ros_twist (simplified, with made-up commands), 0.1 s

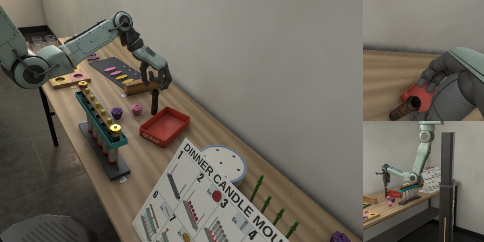R 600 -194 151, 1 -3 -100, 37 -93 3, 47, tips 19 23 148, 31 89 150, 8 89 150, -13 48 79. Base. Camera -158 -715 689, 71 35 -61, 52 -85 11

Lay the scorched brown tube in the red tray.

twist: {linear: {x: 0.000, y: 0.000, z: 0.000}, angular: {x: 0.00, y: 0.00, z: 0.00}}
gripper: {position: 0.048}
thumb: {thumb_x: 0.000, thumb_y: 0.000, thumb_z: 0.000}
index: {index_x: 0.000, index_y: 0.000, index_z: 0.000}
middle: {middle_x: 0.000, middle_y: 0.000, middle_z: 0.000}
ring: {ring_x: 0.000, ring_y: 0.000, ring_z: 0.000}
cmd_vel: {linear: {x: 0.000, y: 0.000}, angular: {z: 0.00}}
